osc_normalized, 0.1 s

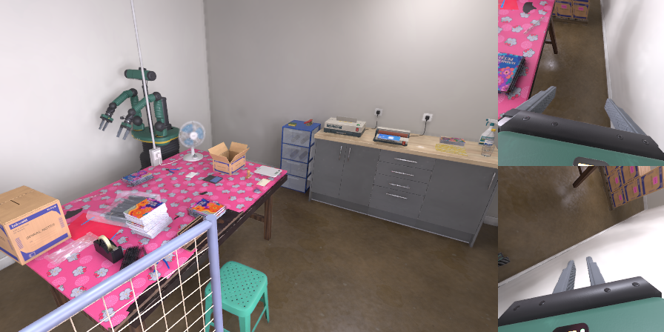R 493 -162 1070, 61 -3 -79, 79 -3 61, 26. L 488 163 1043, 57 -4 -82, -8 -100 0, 110. Base. Camera 1821 2587 1865, -75 -52 -41, -57 82 0

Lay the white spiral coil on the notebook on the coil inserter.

[0.000, 0.000, 0.000, 0.000, 0.000, 0.000, 0.52, 0.000, 0.000, 0.000, 0.000, 0.000, 0.000, -1.00, 0.200, 0.005, 0.008]
